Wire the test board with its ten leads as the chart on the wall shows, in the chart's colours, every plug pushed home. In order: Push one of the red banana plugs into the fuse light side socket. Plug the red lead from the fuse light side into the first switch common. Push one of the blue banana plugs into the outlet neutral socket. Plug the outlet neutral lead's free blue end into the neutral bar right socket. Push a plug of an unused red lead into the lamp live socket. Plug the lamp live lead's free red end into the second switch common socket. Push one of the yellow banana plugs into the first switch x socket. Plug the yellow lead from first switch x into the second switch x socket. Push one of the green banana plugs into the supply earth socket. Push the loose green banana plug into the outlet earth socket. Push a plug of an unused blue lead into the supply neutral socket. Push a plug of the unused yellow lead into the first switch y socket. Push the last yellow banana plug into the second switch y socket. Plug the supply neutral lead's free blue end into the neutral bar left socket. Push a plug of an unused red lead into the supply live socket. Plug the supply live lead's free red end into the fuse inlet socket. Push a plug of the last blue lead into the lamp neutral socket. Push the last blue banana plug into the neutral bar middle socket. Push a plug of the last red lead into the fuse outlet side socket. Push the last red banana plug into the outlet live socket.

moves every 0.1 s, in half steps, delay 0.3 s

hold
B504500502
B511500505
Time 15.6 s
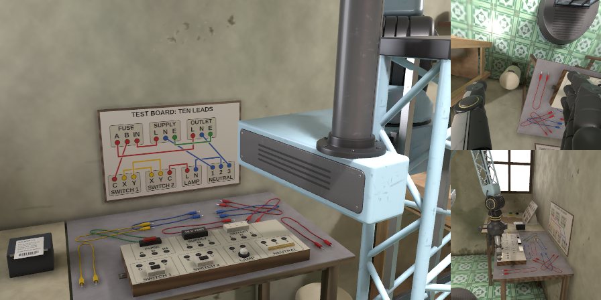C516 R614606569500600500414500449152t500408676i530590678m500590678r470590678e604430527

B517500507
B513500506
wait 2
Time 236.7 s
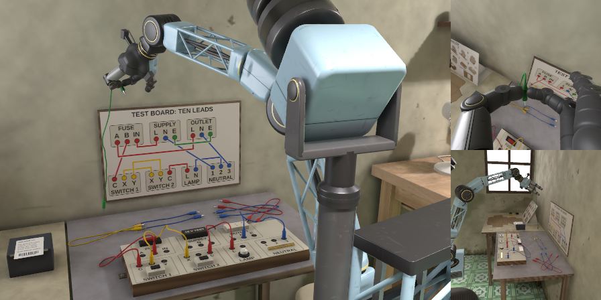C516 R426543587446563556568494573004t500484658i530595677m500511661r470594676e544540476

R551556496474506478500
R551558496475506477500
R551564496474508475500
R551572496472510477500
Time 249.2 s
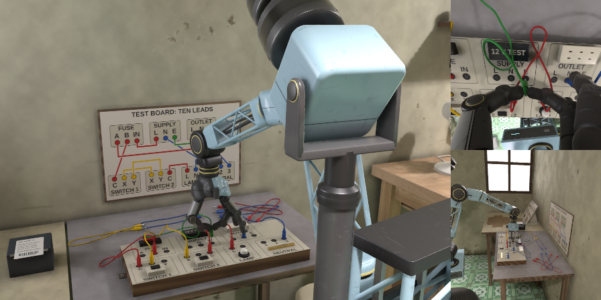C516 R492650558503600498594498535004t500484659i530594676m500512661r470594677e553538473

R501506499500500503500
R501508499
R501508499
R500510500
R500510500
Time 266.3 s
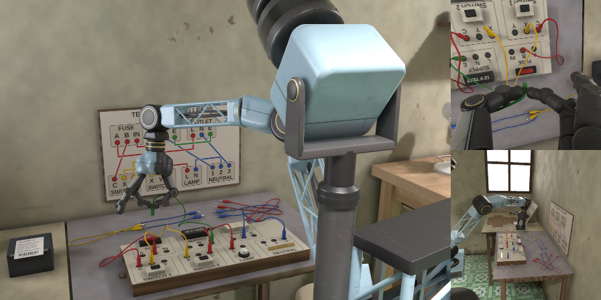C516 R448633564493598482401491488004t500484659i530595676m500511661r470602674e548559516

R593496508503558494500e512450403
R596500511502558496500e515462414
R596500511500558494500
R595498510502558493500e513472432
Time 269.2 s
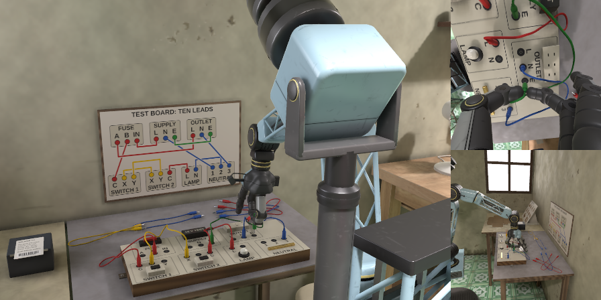C516 R525649571491600498482500598004t500484659i530595676m500511661r470602674e564536471

R500510500
R501508499
R500506500
R500504500
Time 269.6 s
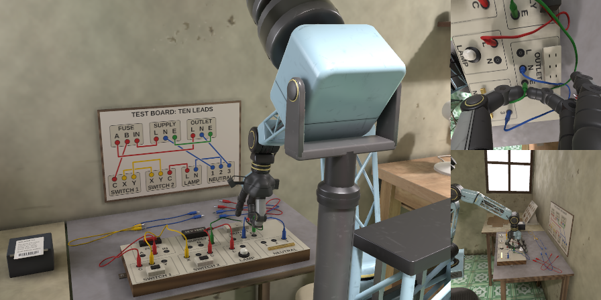C516 R525652571490599498482500598004t500484659i530595676m500511661r470602674e564536472

hold
hold
R500506500
R500510500
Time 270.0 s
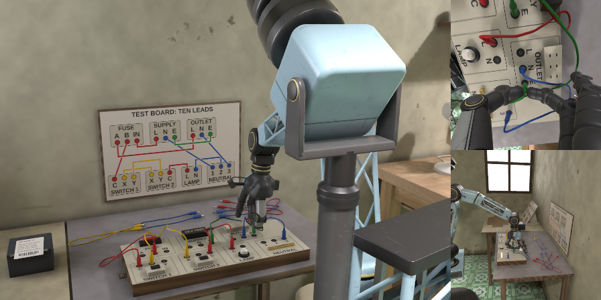C516 R525652571490599498482500598004t500484659i530595676m500511661r470602674e564536473

R500514500
R500514500
R500514500
R500516500
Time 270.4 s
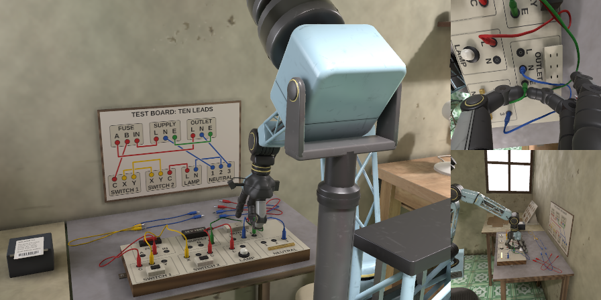C516 R525653571490599498482500598004t500484659i530595676m500511661r470602674e564536473

R500518500
R500520500
hold
hold
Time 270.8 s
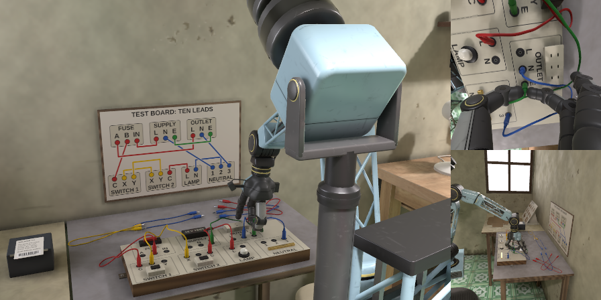C516 R525654571490599498482500598004t500484659i530595676m500511660r470602674e564537474

hold
hold
R500504500
R500498500t500516490r500506497
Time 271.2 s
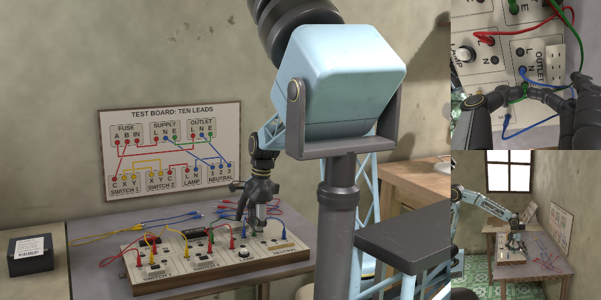C516 R525656571490599498482500598004t500484658i530595676m500511660r470602674e564537474

Rt500511493i500507496m500484489
R500498500t500501498i500517491m500498496r500510493
Rt500494499i500521487m500508499r500514489
Rt500493500i500516489m500510500r500512491
Rt500493500i500511491m500510501r500512490
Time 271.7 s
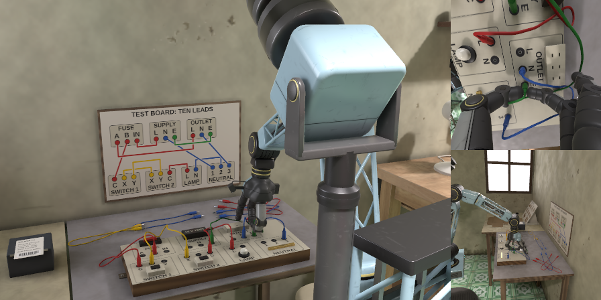C516 R525655571490599498482500598004t500484659i530599674m500511661r470606671e564537474

Rt500497500i500509492m500504501
Ri500506495
hold
hold
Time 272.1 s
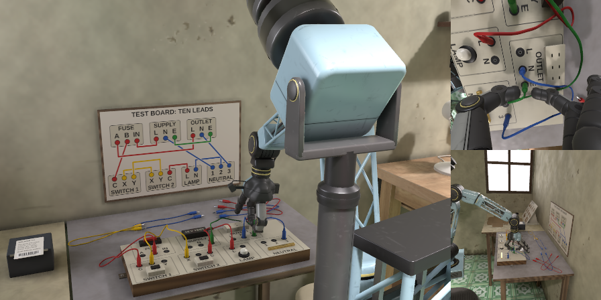C516 R525655571490599498482500598020t500477658i530621660m500521660r470623658e564537474

hold
R497494500t500497500m500503500
R496488498t500493500m500507500
R492482497t500490501m500510500
R489478497t500489501m500511500
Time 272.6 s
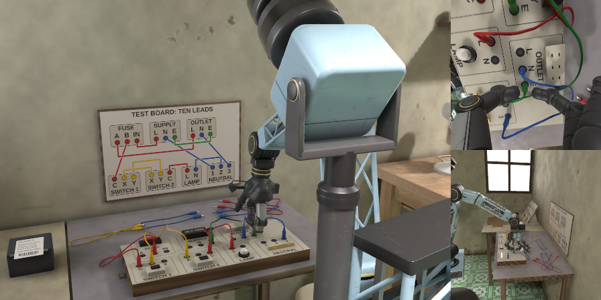C516 R525655571490599498482500598021t500477658i530625657m500521660r470624657e564537474

R484472498t500488505m500511505
R483470497t500489509m500510509
R482468495
R480466497t500499502m500498496
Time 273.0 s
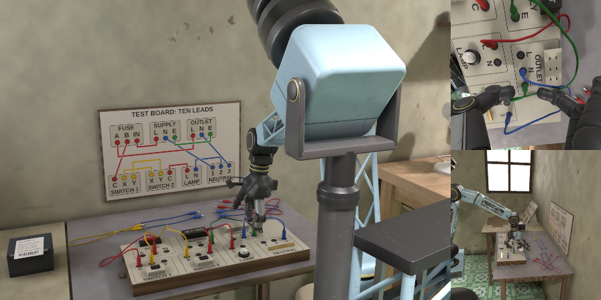C516 R524651571490599498482500598042t500467658i530625657m500532661r470624657e563536472

R480458502t500509493m500492492
R477454511500498500500t500512492m500490493
R464458532501494499500t500512493m500490497
R449470554504488499500t500506496m500490499
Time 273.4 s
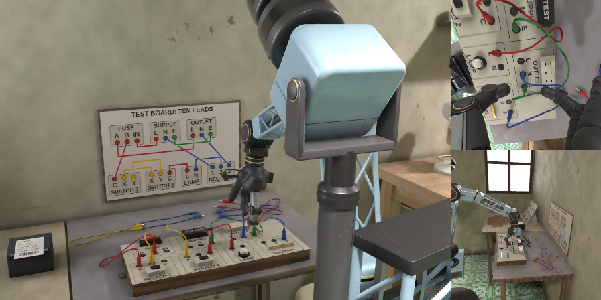C516 R520645570490599498482500598054t500459666i530625657m500537665r470624657e563536470

R437484573506484497500m500495500
R433492583506480497500t500501500m500495500
R428498587509478497500t500504501
R430502589509478497500t500505501m500497500
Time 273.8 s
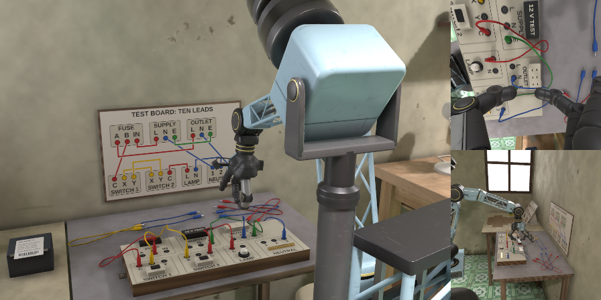C516 R512637578491600499477499597030t500471657i530625657m500525660r470624657e561537474

R428500587510478499500
R428502587510478499500t500500499m500497499r500500501
R429504584510478499500t500503498i500495504m500492496r500495504
R430508583510480499500t500502500i500500499m500501500r500499500
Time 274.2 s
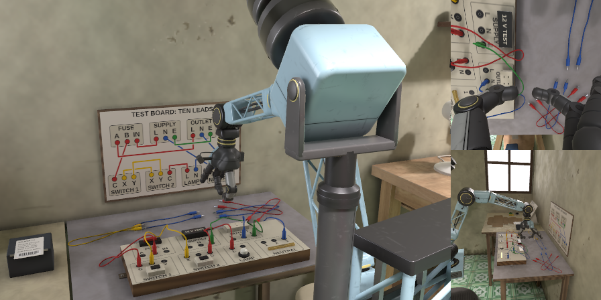C516 R497636598494600503461495592022t500475658i530625657m500521660r470624657e554546496

R434528579508482500500t500502500i500499501m500498500r500499500
R443548571507486502500t500500501i500503498m500504502r500503497
R452566560507490502500r500503497
R463574549507494502500r500503497
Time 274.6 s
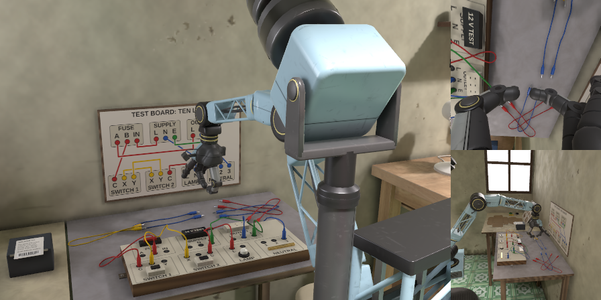C516 R485637613494600507449491586017t500477657i530622658m500518659r470619662e548553508

R477576531504496502500
R490574515
R498562504
R501548499r500506495
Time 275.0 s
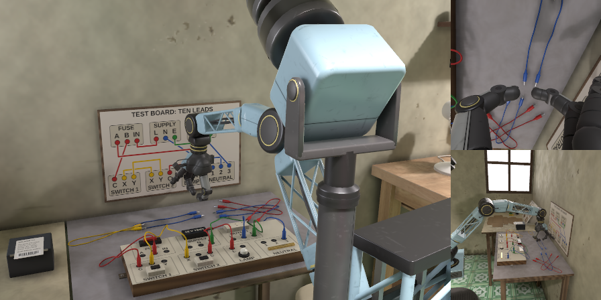C516 R475650624493599509443489582020t500477658i530625657m500520660r470616664e541564520

R501526499
hold
R500500500r500505496
Rr500505496
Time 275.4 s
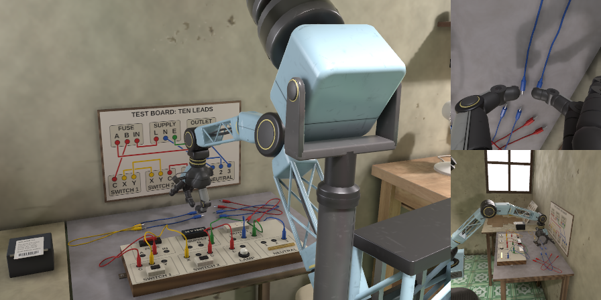C516 R475662625493599510443488581020t500477658i530625657m500520660r470617664e539567523

Rr500505496
R500508500500502500500r500504496
R499522499500508500500
R497534500500510500500
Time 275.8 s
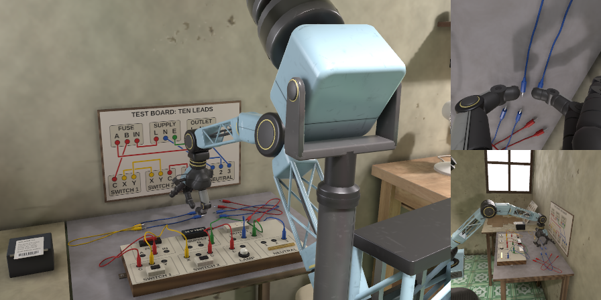C516 R475662625493599510443488581020t500477658i530625657m500520660r470621660e539567524

R499536499500508500500
R500530500500506500500
R500520500
R500510500
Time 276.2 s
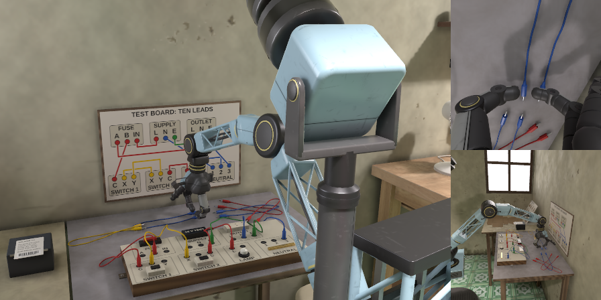C516 R474667625493599510447488584020t500477658i530625657m500520660r470624657e538568524

hold
R500504500
hold
hold
R500502500
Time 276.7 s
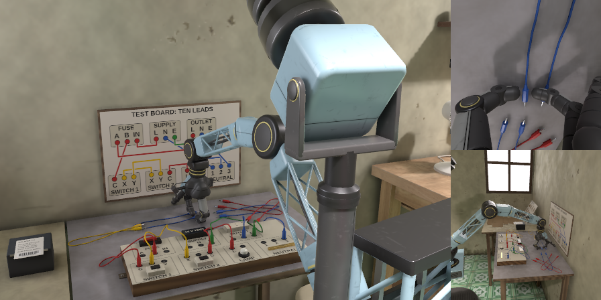C516 R475670625494599510449488585019t500478657i530625657m500520660r470625657e538569525

R500500500t500501501m500499500
Rt500504501m500495500
hold
Rt500504500m500495500
Rt500504500m500495500
Rm500495500
Rt500503500m500495500
Rt500499499m500499499
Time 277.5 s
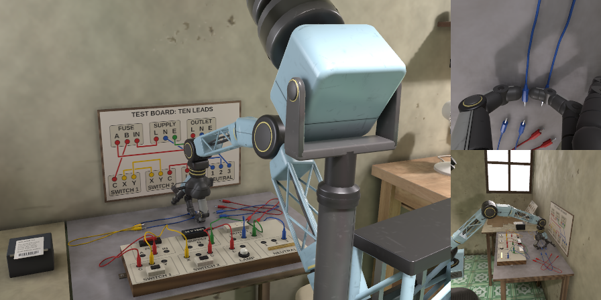C516 R475670625494599510449488585009t500482658i530625657m500514660r470625657e538569525

Rt500501498i500497503m500496497r500495504
Ri500493506r500493506
Rt500503499i500491508m500496498r500492506
Ri500492506r500492506
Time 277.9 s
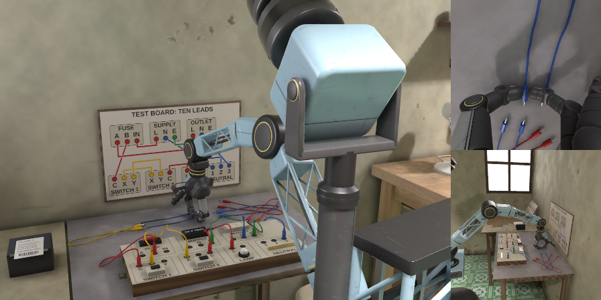C516 R474670625493599510449488585006t500483657i530624658m500512660r470623658e538569525

Ri500493505r500492506
Rr500492505
Ri500501499m500496499r500492505
Ri500503498r500492505
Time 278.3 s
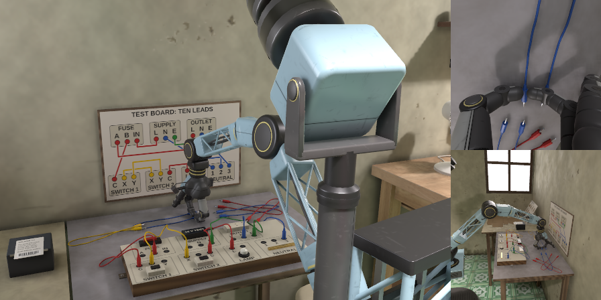C516 R475670625493599510449488585005t500483657i530613667m500512659r470615665e538569525

Ri500506496r500496503
R500498500t500503499i500508494r500502499
R500496500i500508494r500506497
R500490500i500506495m500496498r500507496
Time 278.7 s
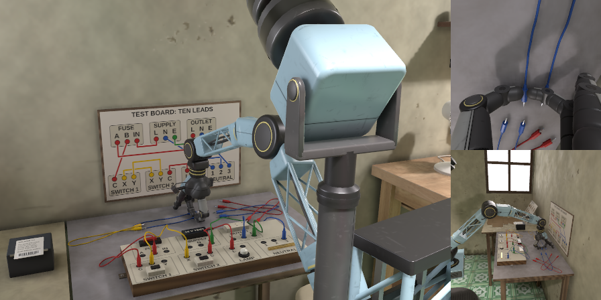C516 R475670625493599510449488585005t500483657i530609670m500511660r470605671e538569525

R500478500t500503499m500495498
R500462500t500504498m500494497r500501499
R499448493500506503500
R496440482498518507500t500505498i500504497m500492496r500498501
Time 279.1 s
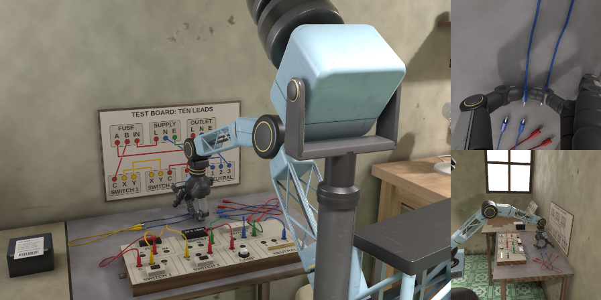C516 R475669625494599510449488585004t500484657i530612667m500511660r470611668e538568524

R497444467497530511500i500503498r500496502
R494456459497542517500t500506497m500490495r500495503
R493474455495550521500i500501499r500495503
R493488455497552523500t500507497i500499500m500489494r500496503
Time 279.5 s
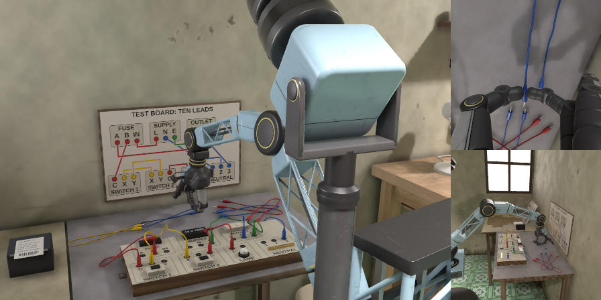C516 R474659623491599511456487589004t500484658i530612668m500511660r470610668e539565521

R494496459499552523500t500508496i500498501m500488493r500496502
R494498459502552523500i500495503m500487493r500496502
R493498457505552523500t500508495i500492505m500486492r500496502
R494498459508552523500t500509495i500492505r500496502
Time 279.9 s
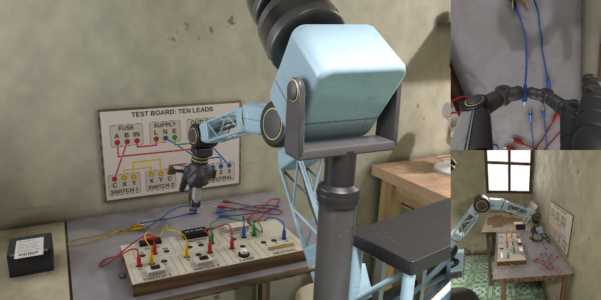C516 R472654613480597515495484599004t500484658i530612667m500511660r470604672e543555508

R493498457509552521500i500492504m500485491r500495502
R494498459512552519500
R491500459512548516500i500494503r500497502
R492498463514544515500i500494503r500498501e493478438
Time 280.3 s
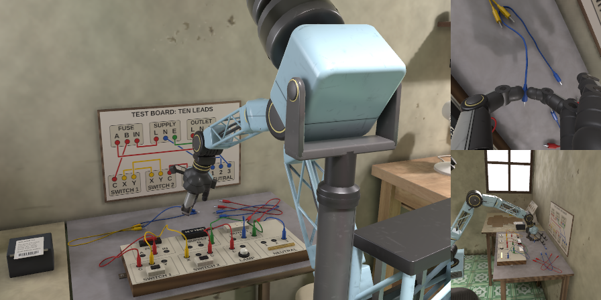C516 R470654606473592528534482592004t500484658i530603672m500511660r470599674e544547495

R494500467514540512500e494482448
R497500470511536509500e491486456
R492500472510532507500e486490459
R495500474511530506500e483494461
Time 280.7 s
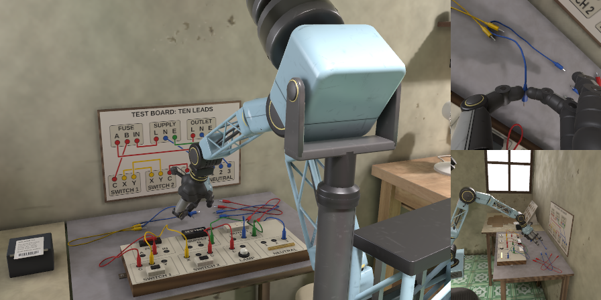C516 R469654599475586544563479575004t500484658i530596676m500511660r470595676e543542482

R494500473511530506500e480494461
R494500470511528503500e478494463
R494502470511528503500e478496465
R492502469511528503500e480498470
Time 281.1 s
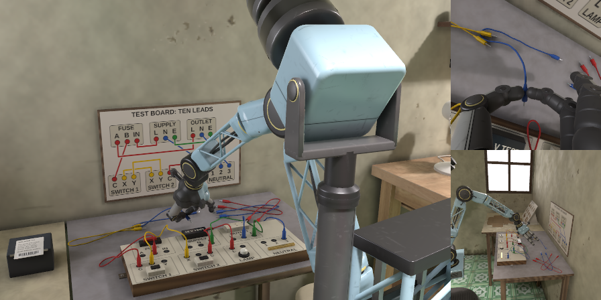C516 R468654594481582554577478561004t500484658i530595676m500511660r470595676e540541476

R495502469511526503500e479500473
R494504470510524502500e482500478
R496506479507516502500e486502488
hold
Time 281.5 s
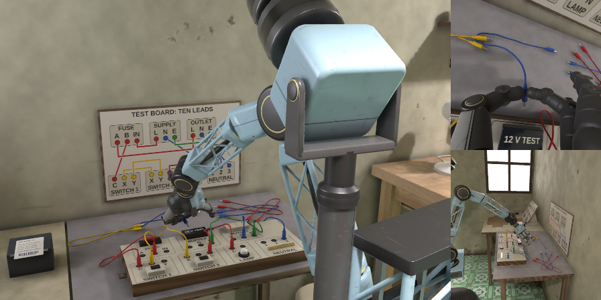C516 R467654588490577563587477543004t500484658i530595676m500511660r470595676e537540470

hold
hold
hold
R502504496i500499500m500486492
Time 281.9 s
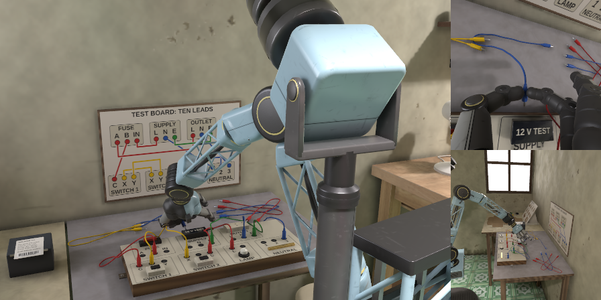C516 R467655585495574567591476534004t500484658i530595676m500511660r470595676e534540467

R504510490501500501500t500507496m500488493r500499500e504500502
R505514487t500506497m500490495
R506514486503500500500t500505497m500491495
R505512487m500492496
R505508487499500499500t500504498
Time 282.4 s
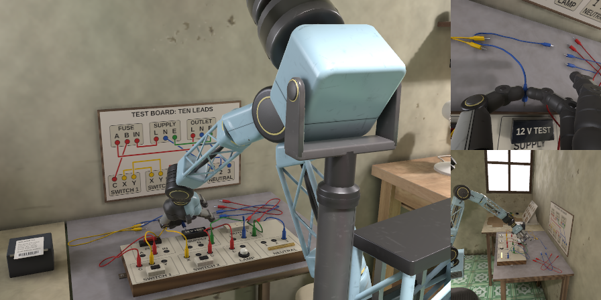C516 R467656584495574567591476534004t500484658i530594676m500511660r470594676e534540467

R504500490489504497500m500493496r500501500
R503494492479506492500i500501500
R499490493473508489500m500493497r500501500
R500492494469508488500i500502499r500501500
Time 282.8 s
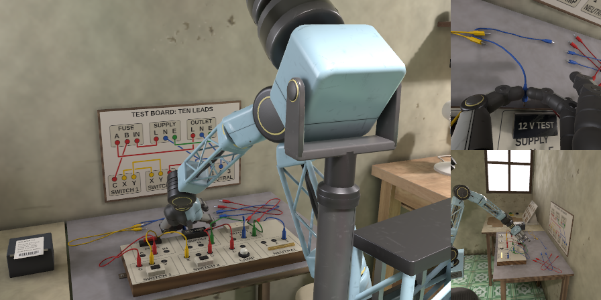C516 R468658582495574568591475534004t500484658i530594676m500511661r470594676e534540466

R500492494469508488500i500502499r500502499
R500492494469508488500i500502499m500493496r500502499
R500492494469508488500i500502499r500502499
R502494496469508488500i500502499r500502499
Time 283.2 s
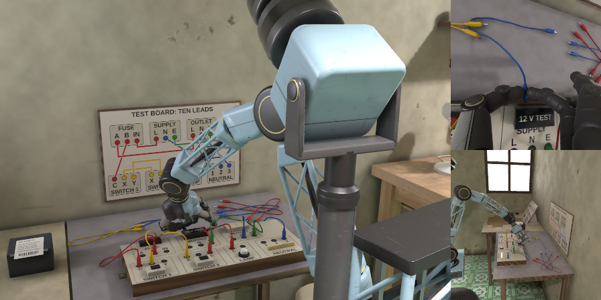C516 R468657580502583555591475533005t500484658i530595676m500512661r470595676e535540470

R502496496471508489500
R500494494471508489500
R502494496469508488500
R502496496469508488500
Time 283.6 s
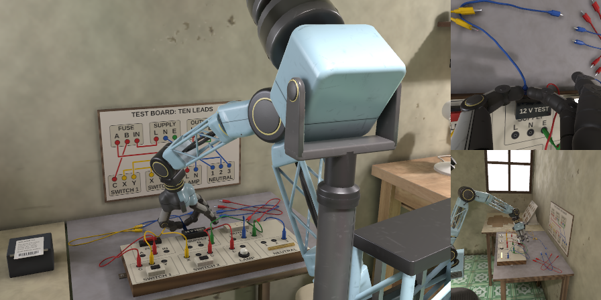C516 R469656578512593536591475533004t500484658i530597675m500512661r470597675e532543477

R502498496469508488500
R502498496469508488500
R502500496469508488500i500502499r500502499
R504500496471508489500
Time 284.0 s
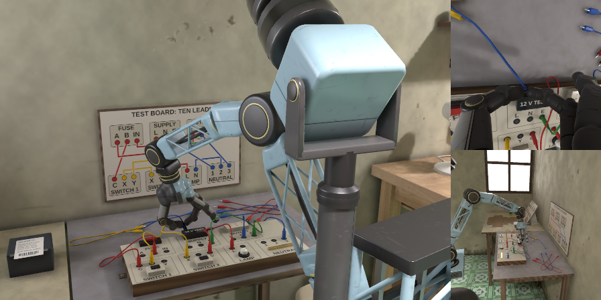C516 R469655577520597516591475534004t500484658i530598675m500512661r470598674e527548485

R503498497480506494500
hold
hold
R500500500499500499500
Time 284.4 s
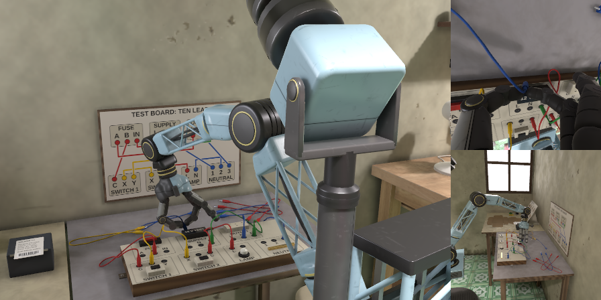C516 R469654575528596495591476534004t500484658i530599674m500512661r470599674e522554495

hold
hold
Rt500505497i500502499m500491495r500502499
R500498500t500510495i500504498m500485491r500504498
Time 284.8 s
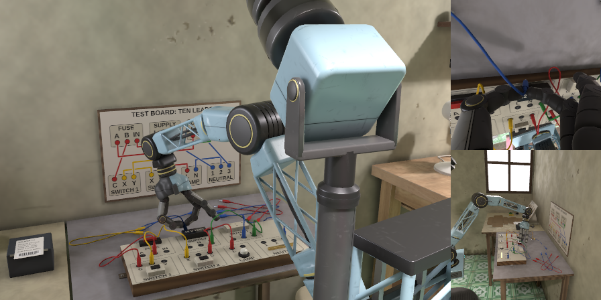C516 R470654575529595490591476534004t500484658i530600674m500512661r470600674e521556497

R501494501t500514491i500502499m500477485r500502499
R500486503t500515490i500498501m500476483r500498501
R498472504t500516490i500495503r500495503
R498456504i500494503m500475483r500494503
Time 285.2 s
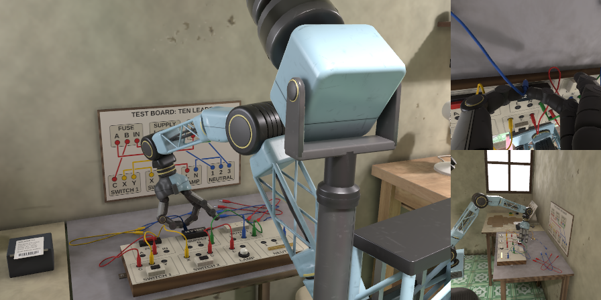C516 R469654575529595490591476534004t500484658i530601673m500512661r470601673e521556497

R500438503500498500500
R503426500501494501500i500497501r500497501
R507428490501482504500
R516438479501468507500
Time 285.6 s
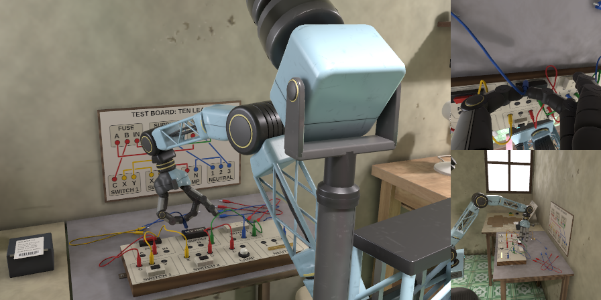C516 R469649575529595490591476534004t500484659i530598675m500512661r470598675e521555497

R525460471501452513500
R528478468501442516500
R528492465500438517500
R523496467497436517500
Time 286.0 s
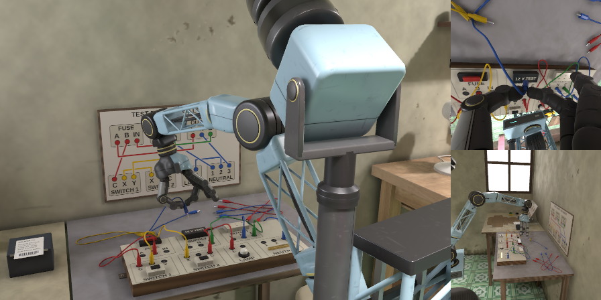C516 R471634573526596496585479547004t500484659i530595676m500512661r470595676e529548488

R525498468495436515500
R528498468493438515500
R526500467493438515500
R528504468491440514500
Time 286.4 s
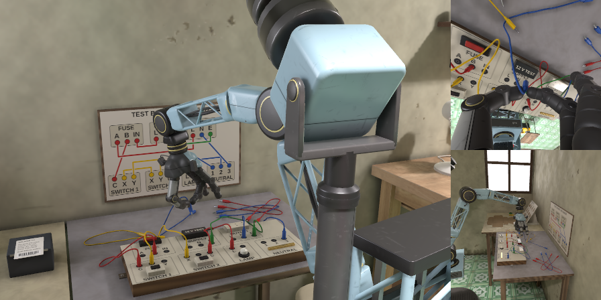C516 R475633567517599503563487576004t500484659i530595676m500512661r470595676e538542480

R528512465490444512500
R526524467488450511500
R520534475493466507500
R512542486496482504500
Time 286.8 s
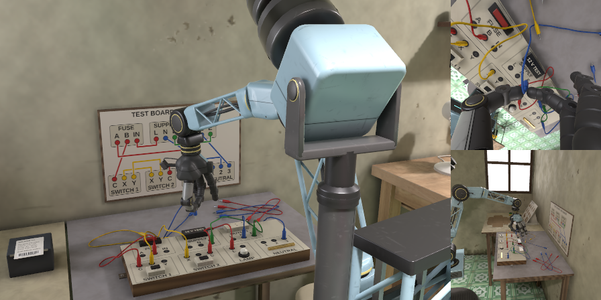C516 R480633561505600503526496597004t500484659i530595676m500512661r470595676e548538472

R506546494
R504544499
R500538500500500500500
R499530499
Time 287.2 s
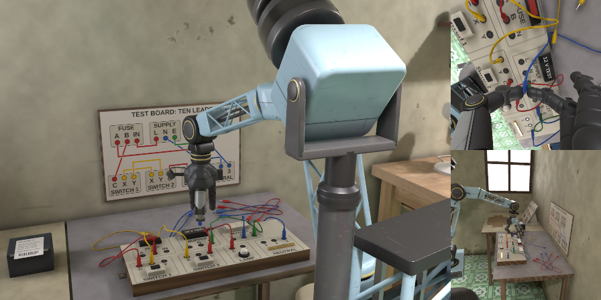C516 R484641555499600498500502600004t500484659i530595676m500512661r470595676e551537470

R500518500
R500504500500500500500
hold
hold
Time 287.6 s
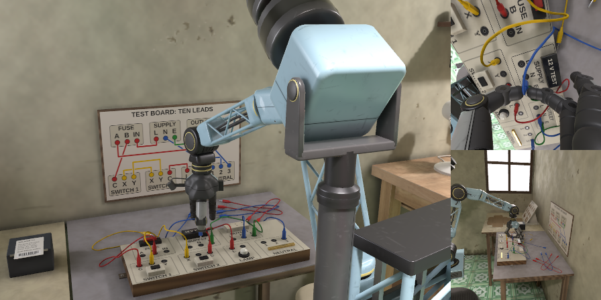C516 R484648555499600498499502600004t500484659i530595676m500512661r470595676e550537471

hold
R498502504
R496506507
R494510508499500501500
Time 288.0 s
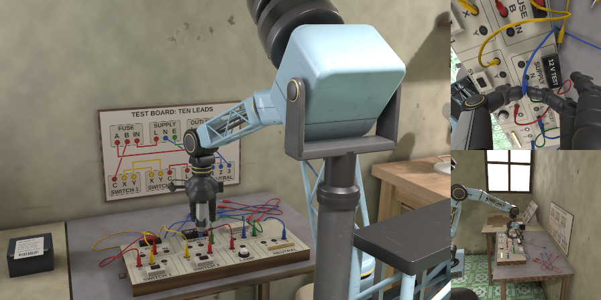C516 R484648555499600498499502600004t500484659i530595676m500512661r470595676e550537471

R494512508
R497512506
R499510501
R500508500
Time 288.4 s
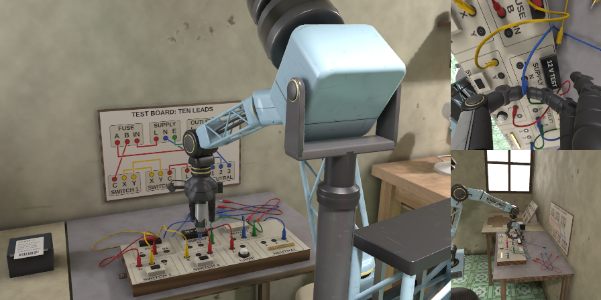C516 R484649556499600498499502600004t500484659i530595676m500512661r470595676e550538473

R500508500
hold
hold
hold
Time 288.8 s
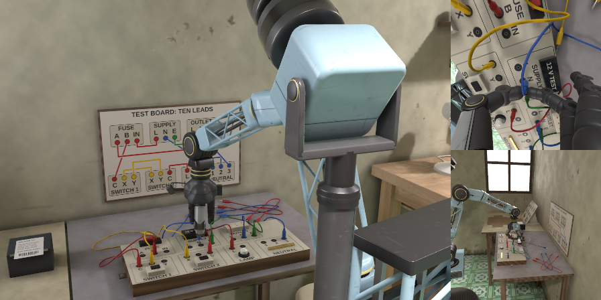C516 R483651557499600497499503600004t500484659i530595676m500512661r470595676e549538474

R500502494
R499500490
R499500484
R499500482
